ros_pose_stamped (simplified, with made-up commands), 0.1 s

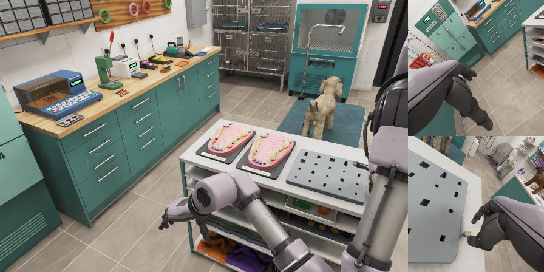R 46 -375 61, 0 0 -100, -22 -98 0, 16, tips 15 25 124, 22 68 126, 5 43 74, -11 40 66, -27 38 59. L 445 380 298, 0 0 -100, -100 0 0, 96, tips 15 12 123, 26 -105 124, 5 -106 125, -16 -106 122, -40 -102 103. Base. Camera 69 773 922, 52 -68 -52, -81 -58 -5
right_pose: {position: {x: 0.0462, y: -0.3745, z: 0.0614}, orientation: {x: 0.994, y: -0.111, z: 0.002, w: 0.001}}
right_gripper: {position: 0.0160}
right_thumb: {thumb_x: 0.0150, thumb_y: 0.0249, thumb_z: 0.1242}
right_index: {index_x: 0.0224, index_y: 0.0682, index_z: 0.1258}
right_middle: {middle_x: 0.0050, middle_y: 0.0434, middle_z: 0.0742}
right_ring: {ring_x: -0.0113, ring_y: 0.0399, ring_z: 0.0661}
right_little: {little_x: -0.0271, little_y: 0.0377, little_z: 0.0593}
left_pose: {position: {x: 0.4446, y: 0.3803, z: 0.2976}, orientation: {x: -0.707, y: 0.707, z: 0.000, w: 0.000}}
left_gripper: {position: 0.0960}
left_thumb: {thumb_x: 0.0150, thumb_y: 0.0120, thumb_z: 0.1231}
left_index: {index_x: 0.0259, index_y: -0.1054, index_z: 0.1244}
left_middle: {middle_x: 0.0050, middle_y: -0.1062, middle_z: 0.1253}
left_ring: {ring_x: -0.0161, ring_y: -0.1063, ring_z: 0.1217}
left_little: {little_x: -0.0397, little_y: -0.1020, little_z: 0.1032}
base: {forward: 0.0000, left: 0.0000, turn_left: 0.000}

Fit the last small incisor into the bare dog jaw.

right_pose: {position: {x: 0.0447, y: -0.3744, z: 0.0534}, orientation: {x: 0.995, y: -0.103, z: 0.001, w: -0.003}}
right_gripper: {position: 0.0109}
right_thumb: {thumb_x: 0.0150, thumb_y: 0.0284, thumb_z: 0.1242}
right_index: {index_x: 0.0219, index_y: 0.0632, index_z: 0.1258}
right_middle: {middle_x: 0.0050, middle_y: 0.0435, middle_z: 0.0743}
right_ring: {ring_x: -0.0113, ring_y: 0.0399, ring_z: 0.0662}
right_little: {little_x: -0.0273, little_y: 0.0377, little_z: 0.0594}
left_pose: {position: {x: 0.4446, y: 0.3803, z: 0.2977}, orientation: {x: -0.707, y: 0.707, z: 0.000, w: 0.000}}
base: {forward: -0.0001, left: -0.0001, turn_left: 0.000}
